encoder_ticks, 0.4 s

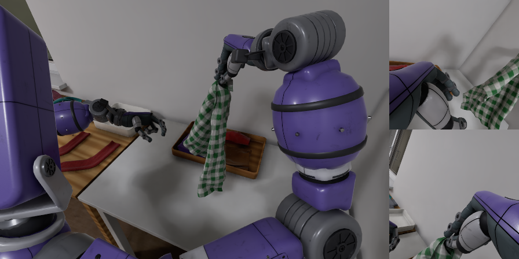R joints 122 49 -27 96 94 -87 16, 506 -184 1273, 26 43 -86, 72 51 47, 0, tips 14 37 125, 24 48 125, 6 49 125, -10 43 56. L joints 113 58 -83 103 142 -35 14, 508 44 1021, -39 -84 -38, -91 42 0, 40, tips 15 -19 124, 24 -74 125, 6 -75 125, -10 -40 66. Torso joints 343. Base. Camera 67 -318 1468, 71 34 -61, 41 -91 -3
3437,2608,1743,3146,3116,1062,2228,0,14,37,125,24,48,125,6,49,125,-10,43,56,3336,2705,1107,3222,3668,1647,2210,40,15,-19,124,24,-74,125,6,-75,125,-10,-40,66,343,0,0,2048

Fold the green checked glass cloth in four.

3438,2609,1744,3148,3117,1061,2230,0,17,57,118,21,40,122,5,40,120,-10,43,56,3338,2707,1106,3226,3666,1649,2212,40,15,-19,124,24,-74,125,6,-74,125,-10,-40,66,343,-18,1,2049
